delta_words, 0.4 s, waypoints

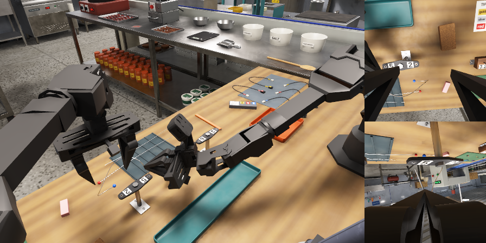R -103 433 449, -92 32 21, -25 -9 -96, 0. L -164 358 362, -3 100 0, -79 -2 -61, 66. Camera 559, -2 56 83, 100 4 0

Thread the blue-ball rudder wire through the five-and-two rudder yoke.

R left 1 down 2 tipnear 1 L right 0
